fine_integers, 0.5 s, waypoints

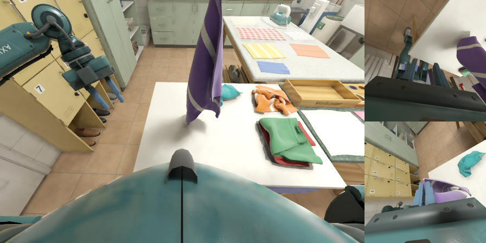R 476 -75 1296, 74 29 -60, -6 -87 -48, 4. L 413 217 1042, -23 -34 -91, 42 -88 22, 40. Base. Head 0 52. Camera 105 0 1332, 62 0 -78, 0 -100 0
47624,-7451,129592,-24551,3540,-10774,431,41321,21721,104197,27565,5619,-4364,4048,0,0,0,-13,9009

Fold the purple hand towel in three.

47501,-7705,129771,-24024,6584,-7445,0,42144,19388,103761,25204,7702,-6145,4048,-11,-19,0,-15,9007
